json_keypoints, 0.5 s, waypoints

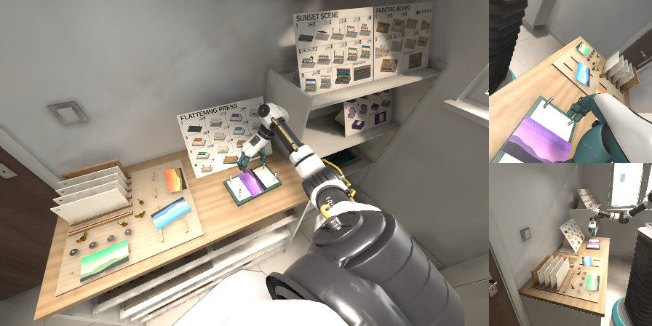R 441 -426 131, 0 1 -100, 18 98 1, 69, tips 15 4 124, 23 89 125, 6 88 125, -10 40 66, -21 39 59. Base. Head -40 46. Camera 55 -57 707, 53 -44 -72, -64 -77 0
{"arm": {"points": [440.6, -426.3, 250.9, 432.7, -469.8, 130.7, 448.5, -381.7, 131.1], "thumb": [14.8, 4.3, 124.3], "index": [23.4, 89.0, 125.2], "middle": [6.4, 88.5, 125.2], "ring": [-10.1, 40.4, 65.9], "little": [-21.1, 39.3, 59.3]}, "base": [0.0, 0.0, 0.000], "head": [-0.698, 0.804]}

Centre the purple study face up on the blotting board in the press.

{"arm": {"points": [438.2, -425.9, 154.9, 430.9, -470.5, 35.1, 445.8, -382.7, 34.6], "thumb": [15.5, 4.1, 124.0], "index": [23.4, 88.5, 125.1], "middle": [6.4, 88.7, 125.2], "little": [-21.5, 39.3, 59.5]}, "base": [0.0, 0.1, 0.000]}
